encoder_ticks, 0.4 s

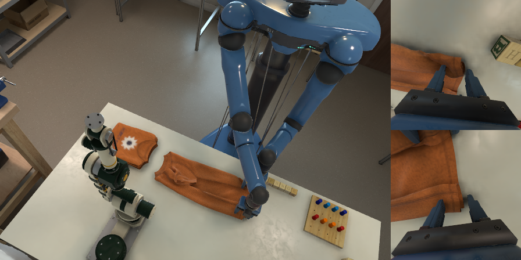R joints -33 50 34 -4 -83 33, 605 106 798, 5 -5 -100, 0 100 -5, 54. L joints -18 -1 112 -3 -92 18, 472 99 800, 31 -5 -95, 0 100 -6, 47. Torso joints 635. Base. Camera 1089 -78 2103, -53 -12 -84, -36 93 9
1673,2615,2431,2001,1109,2427,54,1843,2033,3320,2017,998,2255,47,635,0,0,2048

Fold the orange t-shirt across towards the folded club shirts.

1673,2618,2422,2001,1114,2428,39,1843,2033,3318,2018,1000,2255,39,635,0,0,2048
